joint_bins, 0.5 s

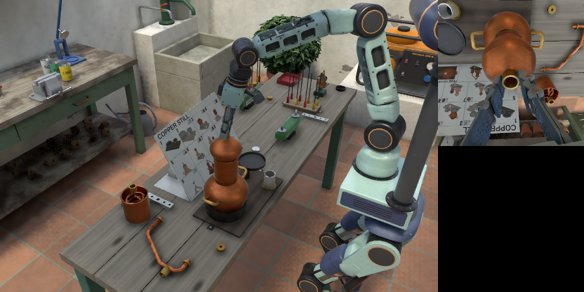R joints 3 16 42 95 -18 62 29, 475 255 1123, 21 5 -98, -26 97 -1, 26. Torso joints 351. Base. Camera -81 1141 1787, 45 -69 -57, -84 -54 -2

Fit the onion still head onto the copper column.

128 128 128 130 127 126 129 87 128 128 128 128
